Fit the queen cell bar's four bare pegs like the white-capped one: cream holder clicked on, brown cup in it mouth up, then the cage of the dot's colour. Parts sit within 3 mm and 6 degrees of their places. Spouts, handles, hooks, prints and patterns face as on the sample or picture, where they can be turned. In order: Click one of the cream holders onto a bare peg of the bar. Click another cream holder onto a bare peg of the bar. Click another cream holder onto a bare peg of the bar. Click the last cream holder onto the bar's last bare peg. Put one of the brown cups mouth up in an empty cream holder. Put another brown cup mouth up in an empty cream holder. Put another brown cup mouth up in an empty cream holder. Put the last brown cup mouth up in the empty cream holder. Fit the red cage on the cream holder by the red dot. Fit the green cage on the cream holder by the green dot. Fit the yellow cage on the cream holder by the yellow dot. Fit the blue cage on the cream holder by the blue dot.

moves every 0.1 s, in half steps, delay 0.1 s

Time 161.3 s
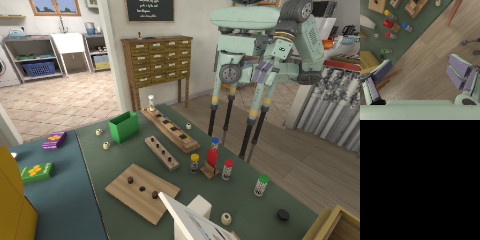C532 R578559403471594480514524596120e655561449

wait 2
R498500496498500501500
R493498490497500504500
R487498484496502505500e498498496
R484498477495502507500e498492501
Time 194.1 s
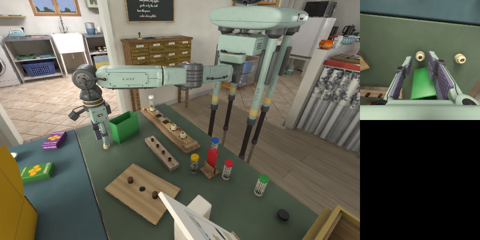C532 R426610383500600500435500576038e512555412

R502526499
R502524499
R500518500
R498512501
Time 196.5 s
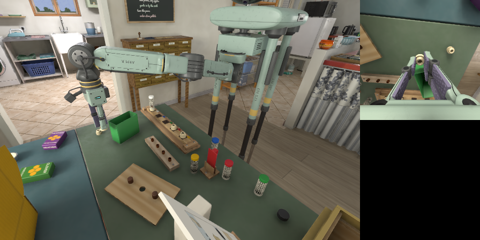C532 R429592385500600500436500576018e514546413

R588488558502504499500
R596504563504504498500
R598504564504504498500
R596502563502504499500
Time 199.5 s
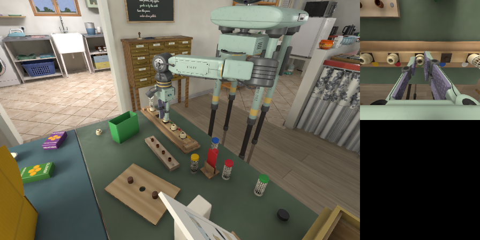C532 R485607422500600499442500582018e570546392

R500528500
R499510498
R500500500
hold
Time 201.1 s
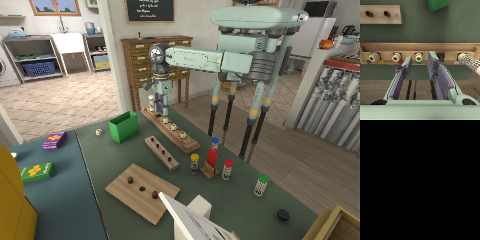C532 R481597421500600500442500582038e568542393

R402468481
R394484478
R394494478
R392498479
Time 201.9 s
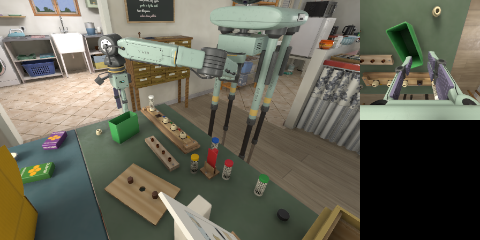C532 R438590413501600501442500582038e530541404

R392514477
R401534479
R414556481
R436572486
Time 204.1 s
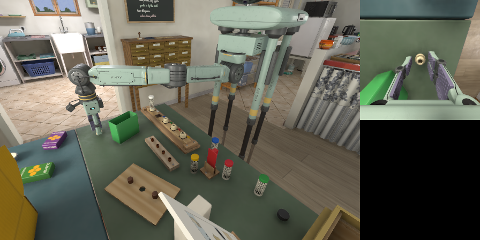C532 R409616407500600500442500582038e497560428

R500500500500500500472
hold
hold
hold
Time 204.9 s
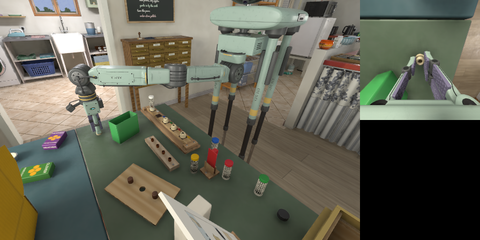C532 R409616407500600500442500582018e497560428

hold
R500492500
R500478500
R503458501
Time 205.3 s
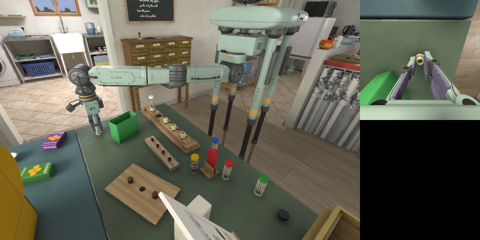C532 R409615407500600500442500582018e497559428

R506438504
R520422508
R535414516500500500500
R555418524
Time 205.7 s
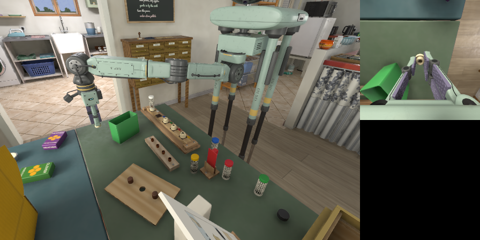C532 R411604408500600500442500582018e499553427

R573436532
R588460540
R594480544
R600492545
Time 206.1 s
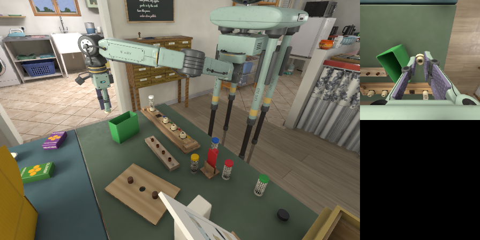C532 R427589415499600499442500582018e520542410

R600496545
R600498545e581488461
R598500546e577492467
R598504546e573496471
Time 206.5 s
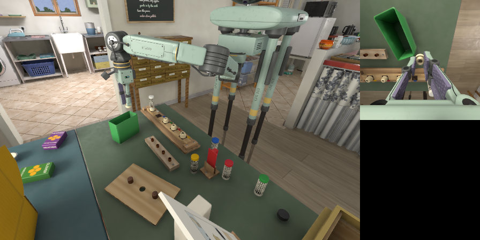C532 R448588425499600499442500582018e538538401

R597508544
R592522543
R583540538
R562554529
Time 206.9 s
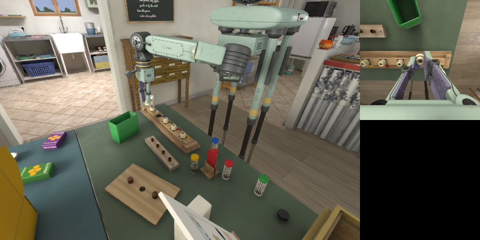C532 R466590433499600499442500582018e549538398

R539558518
R516548510
R504530503
R500514500
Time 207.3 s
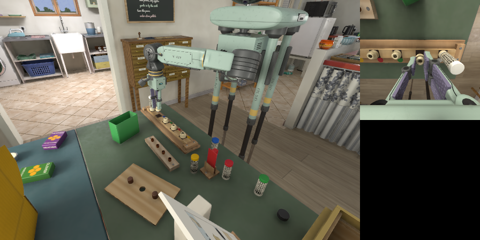C532 R475602437500600500442500582018e555542395

hold
hold
R500500500
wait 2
R500508500
R500516500
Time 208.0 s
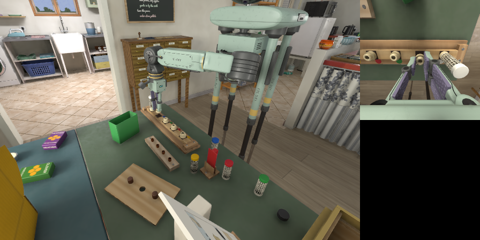C532 R475603437500600500442500582018e555542395

R500520500
R500520500
R500518500
R500518500
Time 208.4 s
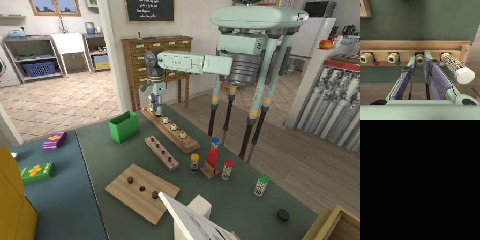C532 R475607437500600500442500582018e555544394

R500522500
R502528499
R502534499
R502538499
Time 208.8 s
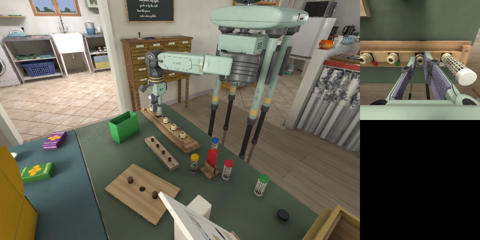C532 R475607437500600500442500582018e555544394

R500536500
hold
R500516500
R500504500
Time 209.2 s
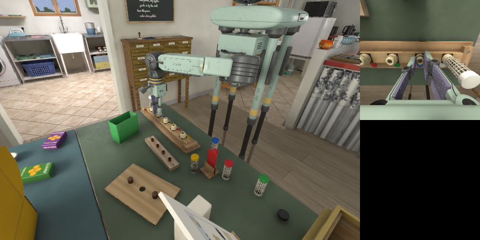C532 R475608437499600500442500582018e555545394

R500502500
hold
hold
R500500500500500500510
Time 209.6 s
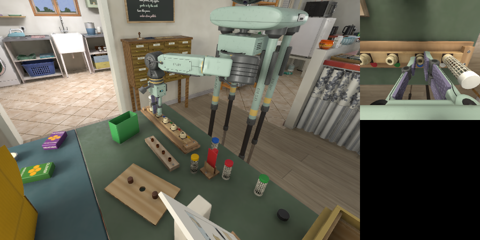C532 R475608437500600500442500582018e555544394

hold
hold
hold
hold
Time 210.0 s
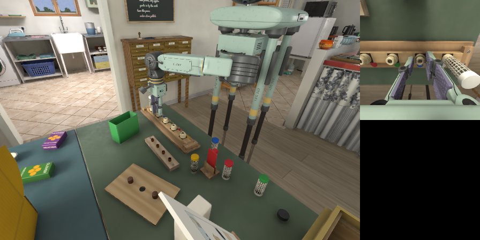C532 R475608437500600500442500582028e555544394

hold
R500496500
R500486500
R502472490500500500495
R502460474
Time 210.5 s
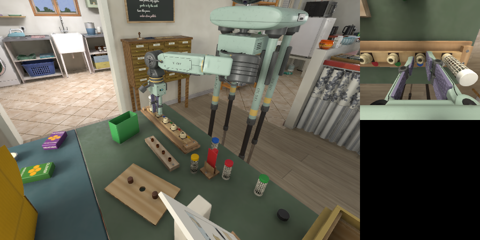C532 R475606437500600500442500582028e555544394

R504462446
R507474418
R510488398
R511498391
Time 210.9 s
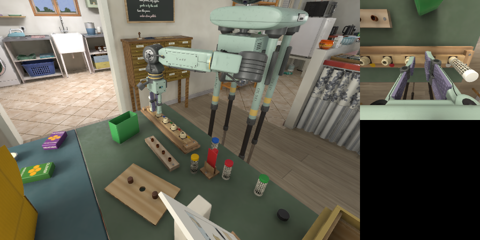C532 R476600423500600500442500582023e561542394

R509506392
R509508392
R509510392
R509514392
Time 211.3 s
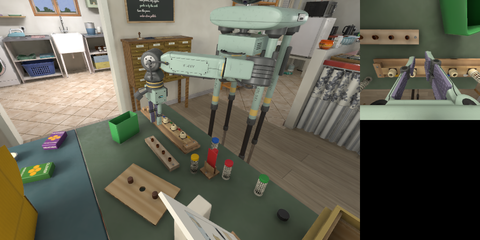C532 R478600400500600501442499582023e568545392

R510522405e508526494
R507532422
R505534448
R502530474
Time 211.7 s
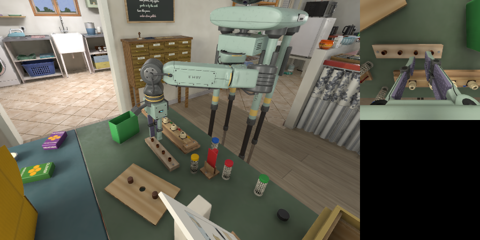C532 R480606382500600501442499582023e570550391

R500518491
R499508498
hold
hold
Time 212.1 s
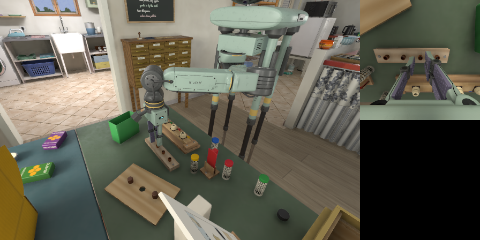C532 R480609380500600500442500582023e570553391

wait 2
R498508501
R498516501
R500522500
R500520500
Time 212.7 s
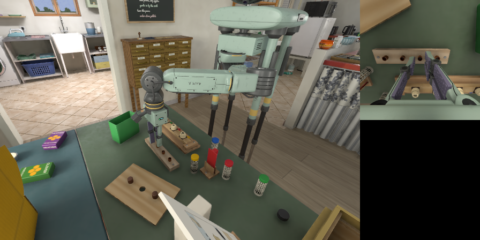C532 R480611380500600500442500582023e570553391

R500514500
R500510500
hold
hold
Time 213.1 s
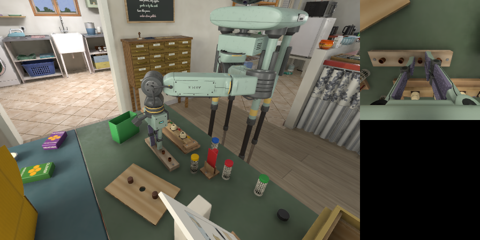C532 R480614380500600500442500582023e570555390

R500500500499500498484
hold
hold
hold
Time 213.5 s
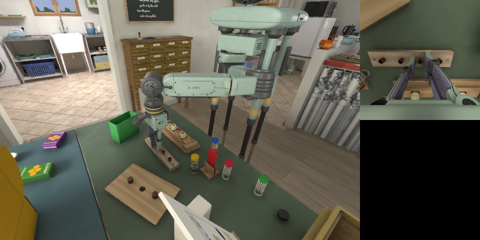C532 R480614380501600500442500582015e570555390

hold
hold
R500498500
R500490500
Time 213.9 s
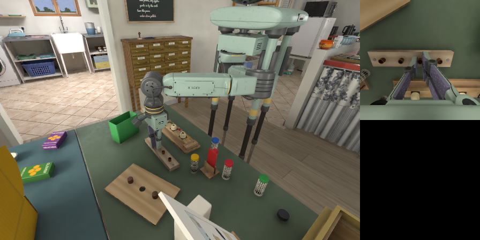C532 R480614380501600500442500582010e570555390

R501480502
R507468514
R516460530
R529456552
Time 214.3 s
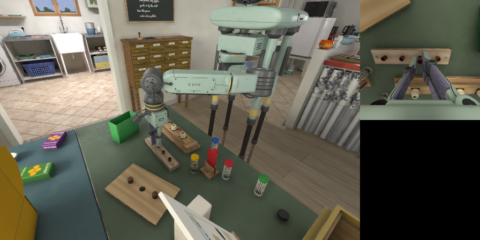C532 R481609382500600500442500582010e572551391

R540460569
R543466579
R545472583
R540484574
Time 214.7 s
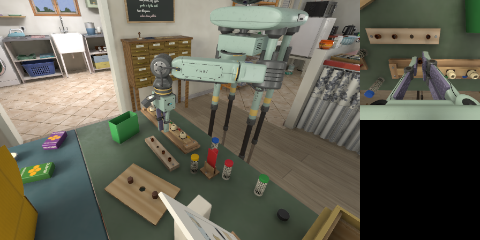C532 R489601396500600499442501582010e580546393

R534494561
R520504539
R510510520
R504510507
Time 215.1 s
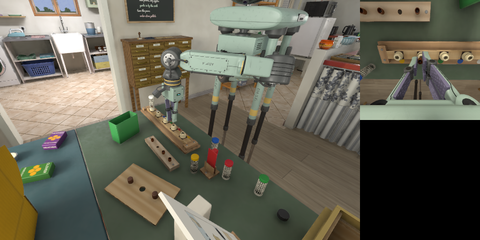C532 R495600407500600499442501582010e584544394

hold
hold
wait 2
R500506500
R500514500
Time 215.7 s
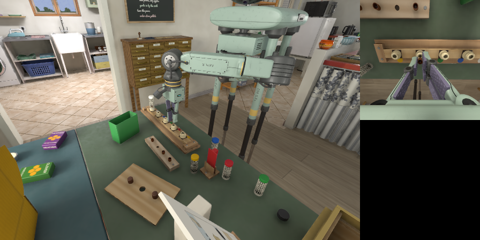C532 R495601408501600500442500582010e584545394

R500518500
R500516500
R500516500
R500518500
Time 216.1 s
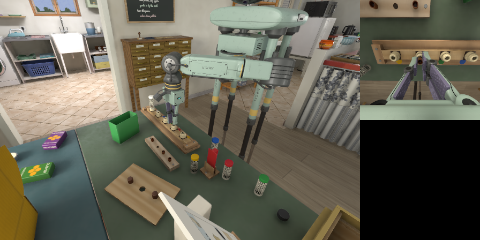C532 R495604408501600500442501582010e584546393

R500518500
R500516500
R500508500
R500504500
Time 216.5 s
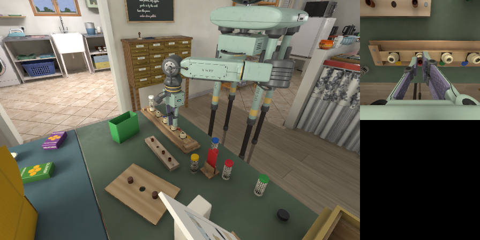C532 R495606408500600500442500582010e584547393

R500502500
hold
hold
R500502500501500502510
hold
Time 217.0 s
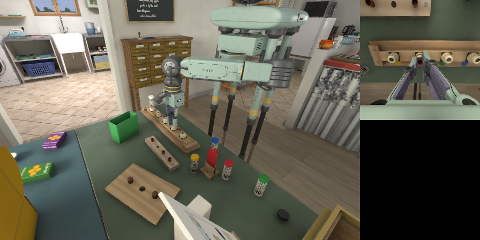C532 R495606408501600500442500582010e584547393

hold
hold
R500494500
R500486500e497500499
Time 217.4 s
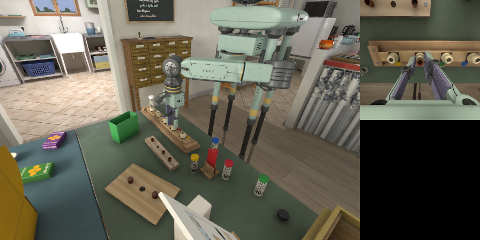C532 R495607408500600500442500582020e585547393

R499474489
R498466470
R498470440499500498503
R495484412
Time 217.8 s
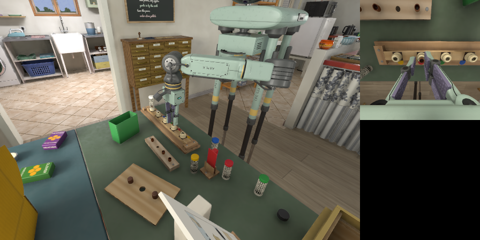C532 R495602405500600500442500582020e585546393

R496498396500500500500
R496506392
R494512393
R495518395
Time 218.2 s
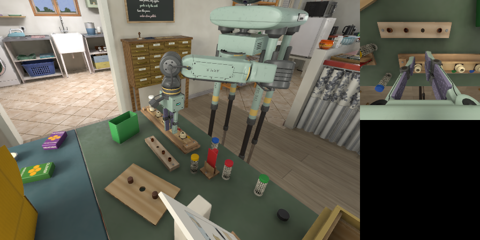C532 R494600382500600501442499582023e583549392

R496524405
R496530423
R496532444
R496528471
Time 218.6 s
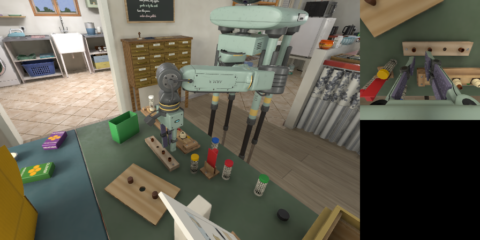C532 R494605365500600501442499582023e580552391

R498518487
R499508498
R500502500
hold
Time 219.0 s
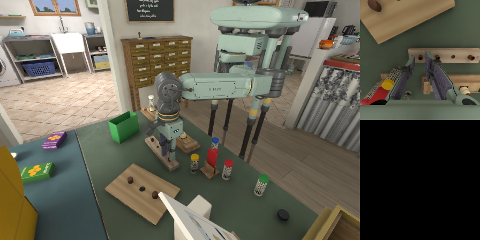C532 R493609361500600500442500582023e579554391

hold
hold
R500508500
R500516500
R500520500
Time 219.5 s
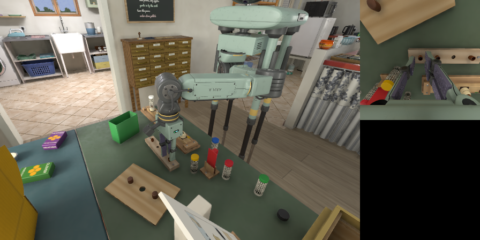C532 R493610361500600500442500582024e579554391

R498520501
R500516500
R500510500
hold
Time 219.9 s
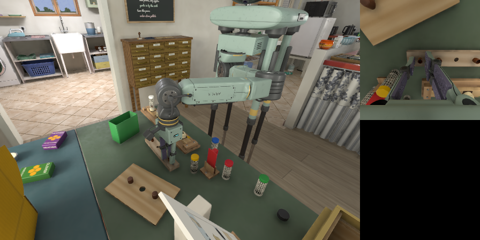C532 R493614361500600500442500582023e579556390

hold
R500500500500500500484
hold
hold
hold
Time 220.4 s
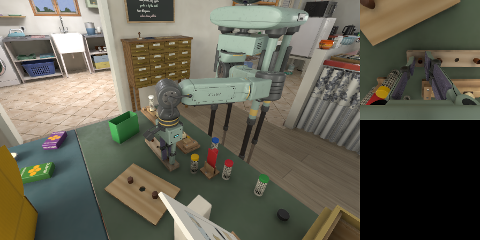C532 R493614361500600500442500582020e579556390

hold
hold
hold
R500500500500500500496
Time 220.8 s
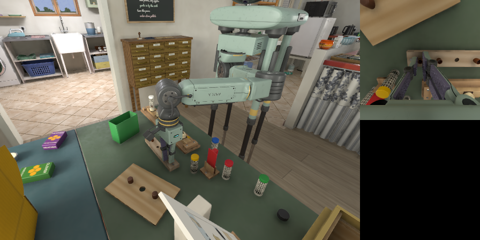C532 R493614361500600500442500582011e579556390

R500500500500500500504
R500492500
R502480504
R506464517
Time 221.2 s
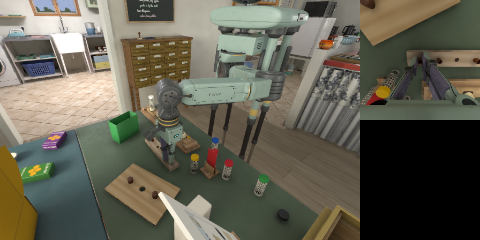C532 R493613361500600500442500582010e579556390

R514456536
R522454561
R530460581
R536464592e549484513
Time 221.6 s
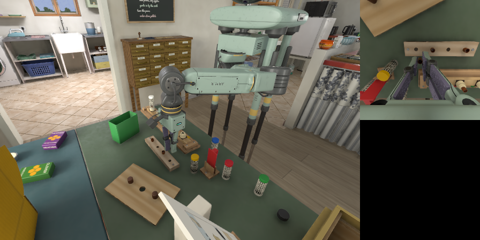C532 R496605368500600499442500582010e583551392

R538472595e548486514
R533484586
R526494568
R516506544
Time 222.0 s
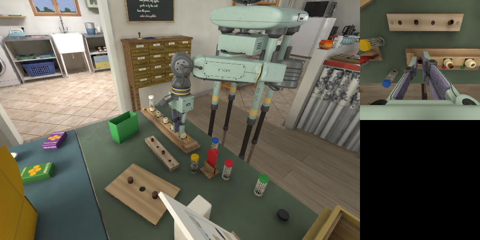C532 R503599387500600499442501582010e593547395

R507512523
R505510509
R501504502
hold
